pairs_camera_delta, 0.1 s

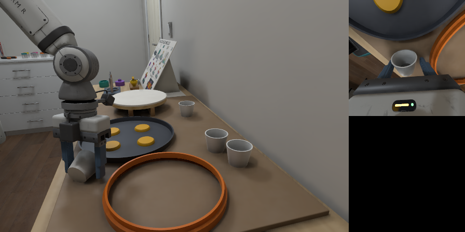R -197 117 490, -2 98 21, 95 8 -29, 70. Camera 316, -3 -93 -36

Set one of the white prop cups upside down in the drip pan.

position x=+0 y=+1 z=+1 rotation rx=+9.1 ry=+0.7 rz=-2.6
